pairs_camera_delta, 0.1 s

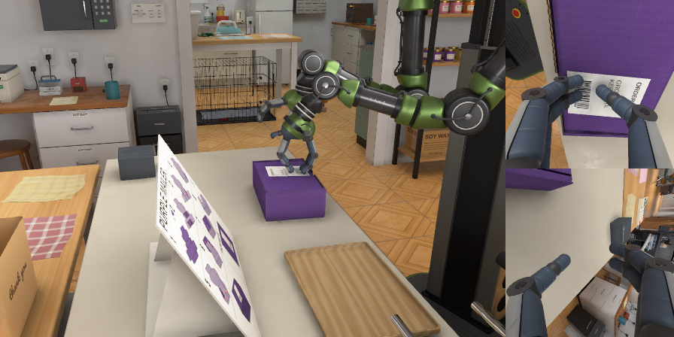R 48 -134 1433, -77 63 11, -62 -70 -37, 52, tips 0 -35 145, 12 34 147, -12 34 146. L 123 -3 1263, 1 93 36, -99 5 -10, 16, tips 0 17 145, 12 -17 146, -12 -17 147. Base. Camera 545, -1 -93 -36

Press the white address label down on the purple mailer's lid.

R: position x=+0 y=+0 z=+0 grip=+1 thumb thumb_x=+0 thumb_y=+0 thumb_z=+0 index index_x=+0 index_y=+0 index_z=+0 middle middle_x=+0 middle_y=+1 middle_z=+0 | L: position x=+0 y=-6 z=-2 rotation rx=-0.1 ry=+0.1 rz=-0.3 grip=+1 thumb thumb_x=+0 thumb_y=+1 thumb_z=+1 index index_x=+0 index_y=+0 index_z=+0 middle middle_x=+0 middle_y=+0 middle_z=+0
